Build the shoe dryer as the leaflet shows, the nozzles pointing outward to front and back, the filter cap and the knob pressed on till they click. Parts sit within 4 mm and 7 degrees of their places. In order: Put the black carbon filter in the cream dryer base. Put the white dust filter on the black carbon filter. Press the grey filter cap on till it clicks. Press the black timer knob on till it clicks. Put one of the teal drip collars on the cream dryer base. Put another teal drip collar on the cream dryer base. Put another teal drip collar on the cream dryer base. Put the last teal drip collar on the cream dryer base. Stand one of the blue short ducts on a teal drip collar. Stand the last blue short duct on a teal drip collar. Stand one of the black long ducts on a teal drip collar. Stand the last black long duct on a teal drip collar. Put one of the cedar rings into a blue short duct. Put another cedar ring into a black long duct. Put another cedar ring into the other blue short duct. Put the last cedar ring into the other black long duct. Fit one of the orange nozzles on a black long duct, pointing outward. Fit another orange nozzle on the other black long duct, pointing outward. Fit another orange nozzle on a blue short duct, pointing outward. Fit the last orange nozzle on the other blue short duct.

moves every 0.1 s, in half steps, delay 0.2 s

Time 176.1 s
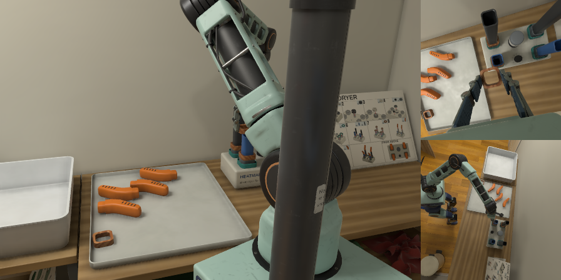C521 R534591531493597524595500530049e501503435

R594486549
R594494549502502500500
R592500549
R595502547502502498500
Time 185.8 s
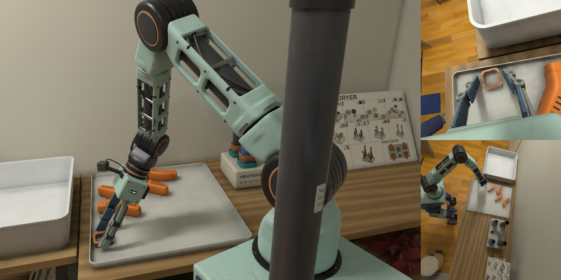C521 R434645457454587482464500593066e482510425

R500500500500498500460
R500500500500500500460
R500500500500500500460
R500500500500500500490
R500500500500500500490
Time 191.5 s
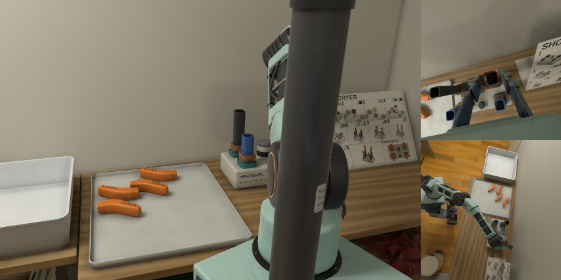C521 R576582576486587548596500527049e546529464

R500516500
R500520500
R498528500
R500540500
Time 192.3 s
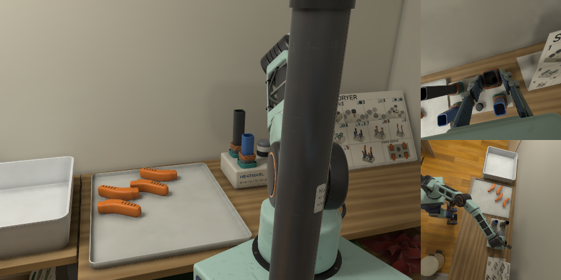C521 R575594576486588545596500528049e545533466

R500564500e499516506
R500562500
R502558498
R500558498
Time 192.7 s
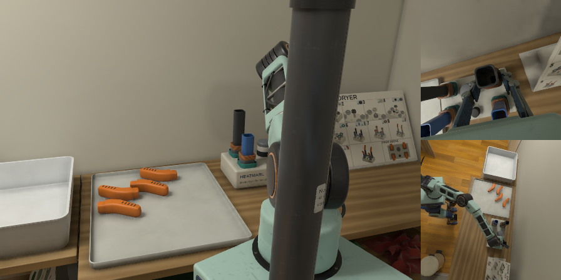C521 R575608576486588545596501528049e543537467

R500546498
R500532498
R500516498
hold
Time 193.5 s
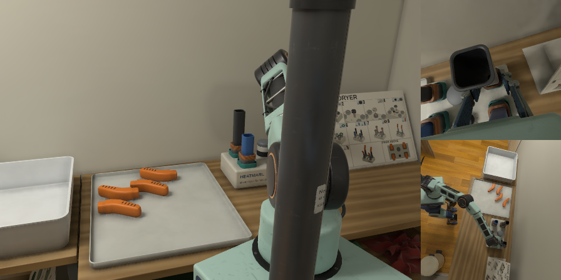C521 R575620576487587547596500528049e542541469

hold
hold
R500500500
hold
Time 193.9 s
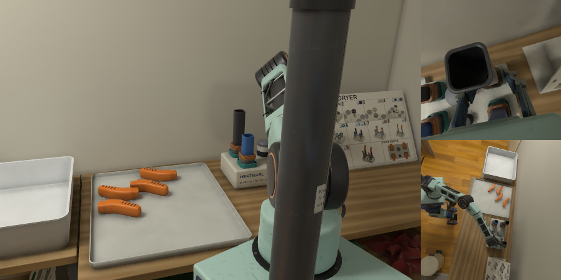C521 R576622576487588545596500528069e543542469

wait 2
R502478488
R503456476500498500500
R499434463501492496500
R495426454499486494500
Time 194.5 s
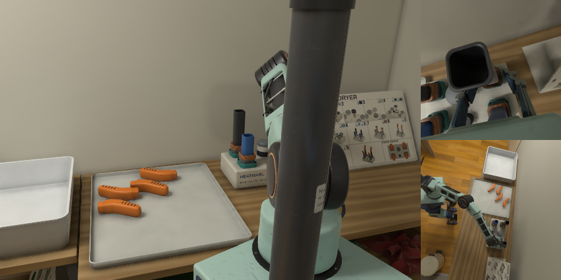C521 R576620575487588545596500528069e542541468

R484422448500480490500
R474424446499474485500
R467436449499470484500
R462448454499466484500
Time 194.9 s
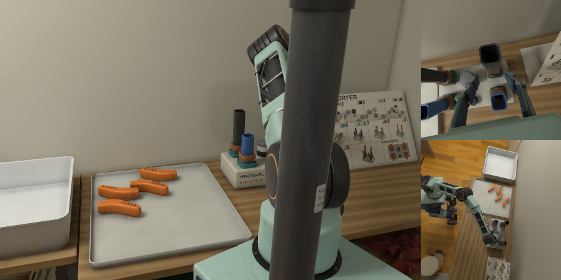C521 R575605566486588545593495537069e536525462

R461458460497466483500
R460464464497468483500
R460468466499468484500
R460470468499466484500
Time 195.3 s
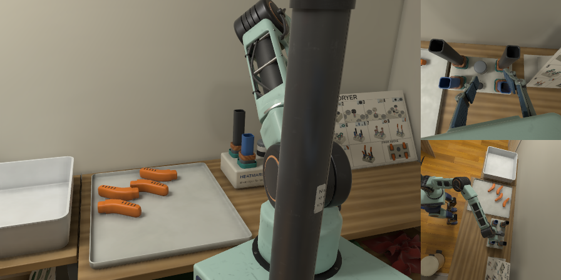C521 R567592555487590542580484557069e528513454

R460474468499466484500
R459476469499466485500
R459478469499466485500
R459478469499466485500
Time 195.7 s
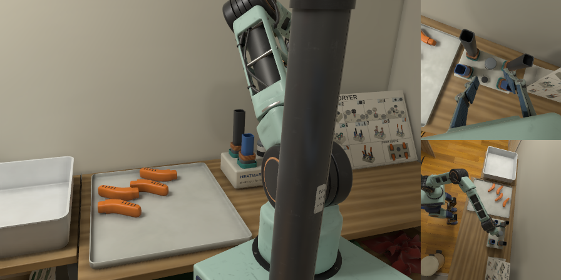C521 R558586548489591539561475575069e521505447

R459478471499468485500
R459478471499468485500
R459478471499466485500e491474465
R457480471498466487500
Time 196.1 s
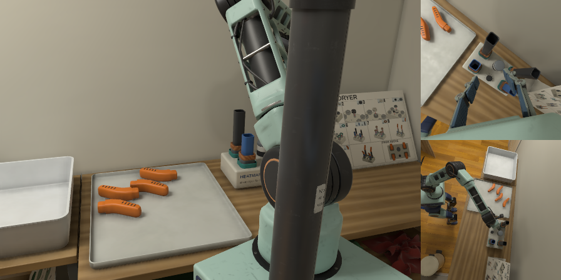C521 R550581542489592537540471587069e517499439

R458480473498466487500
R458484473498466487500
R456486473498466487500
R456488475498466487480
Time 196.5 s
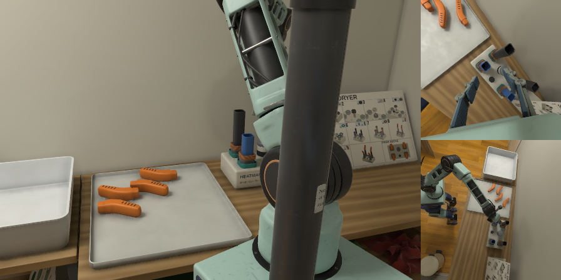C521 R540576535490594533510468594069e515494432

R456488477498466487500
R458490477498466489500
R458494477498466489500
R455496479498466489500
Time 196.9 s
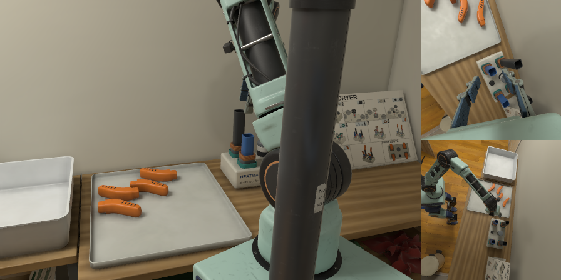C521 R530573530491595530483469593056e512491426

R453498480500466490500
R455500481500466490500
R453502480498464489500
R455504481498466489500
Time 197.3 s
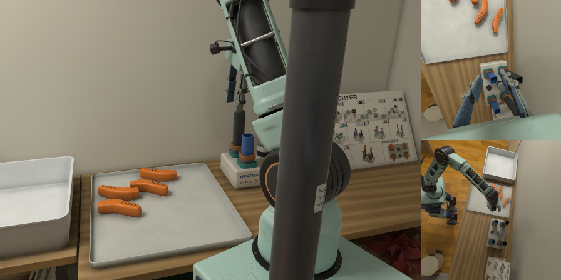C521 R521572526492596527457472586049e511489421

R454506483498466489500e475504491
R454508485498466489500e467510493
R452510486498466491500e469512494
R454512487498466491500e476510495
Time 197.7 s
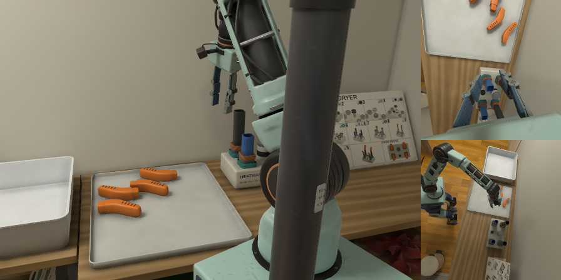C521 R511573521493597524433477571049e508488419

R452514486498464491500e476510495
R451516488498464491500e472514497
R451518490498464491500e474514499
R451520490500466492500
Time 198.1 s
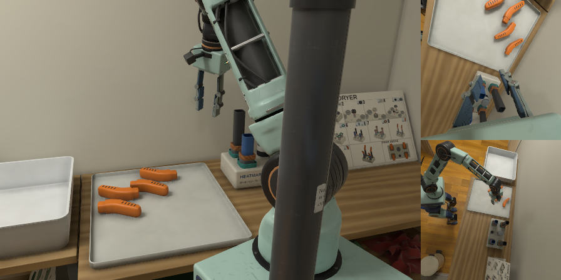C521 R500575518494598521416484551049e502491418

R449524490499464494500
R451524492497464493500e476518506
R452526495497466493500e468524506
R448528494497466493500
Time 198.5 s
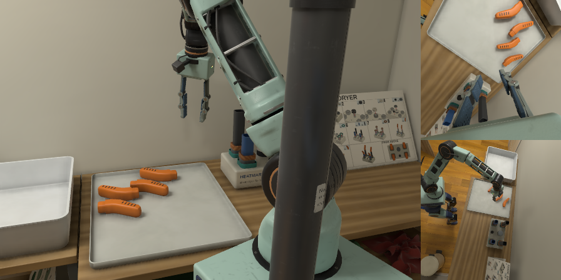C521 R489580516495598518404490527049e497493418

R448530494497464493500
R450534496499464494500
R450536496499464496500
R448534496497466495500
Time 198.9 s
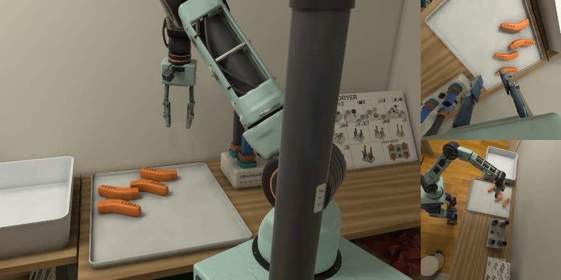C521 R478586515496599514400496500049e491498420

R447536498497464495500e469534512
R445540497497464495500e465538511
R447540498499464496500e475534513
R449538498499464496500
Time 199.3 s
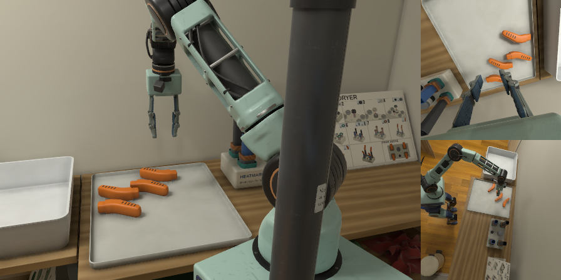C521 R468593515497599512403500477049e486504423

R449538500496466497500
R447538500496466497500
R447538500496464497500
R447538498498464498500e475546513
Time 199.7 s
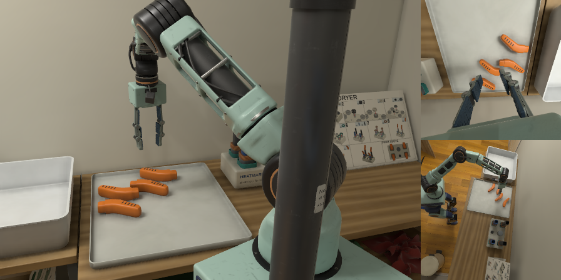C521 R455602514498600508414502448049e481513426

R447540498498464498500e475548513
R447542498496464497500e482550517
R449542500496466499500
R449546500496466499500
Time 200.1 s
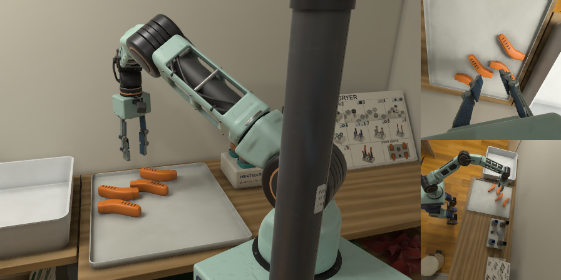C521 R443611514499600505432503427049e476523430

R447550498498464500500
R453554499498466500500e489568524
R464552499498476502500e490564518
R476550499498484502500e496552518
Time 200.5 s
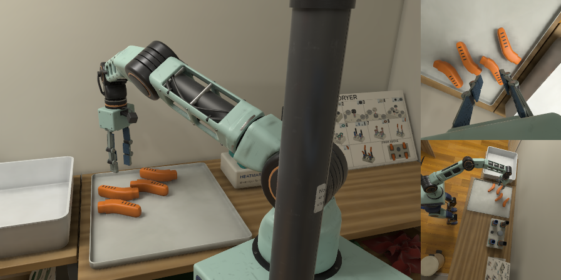C521 R432621514500600502454502411049e473536436

R487538502
R498526502
R500514500
hold
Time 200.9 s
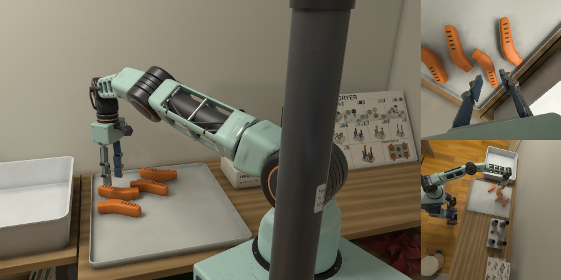C521 R426632514500600500467500406049e473548440

hold
hold
hold
hold
R500518502500498498500
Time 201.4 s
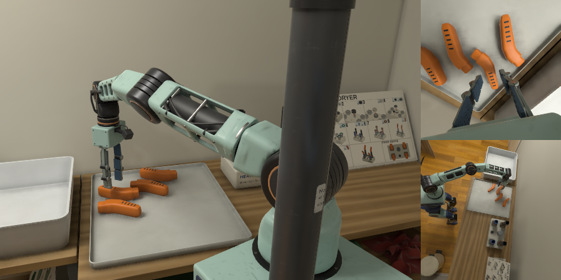C521 R426633514500600500467500406049e472548440

R499536504499498496500
R500544502
R500542502
R500532500
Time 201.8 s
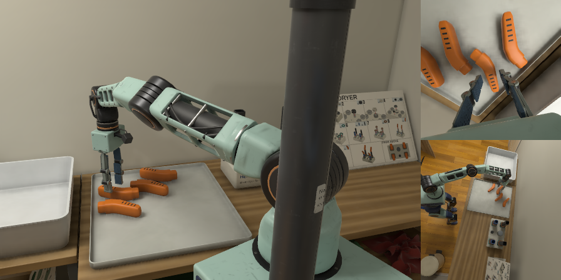C521 R426638514502600500467501405049e473553441

R500526500
R500514500
hold
hold
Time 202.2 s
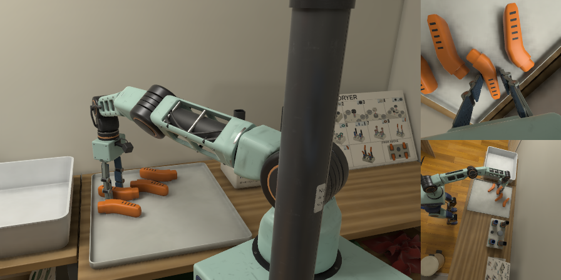C521 R426645514502600500467500405049e473558443

R500498500500500500460
R500500500500500500460
R500500500500500500460
R500500500500500500463
hold
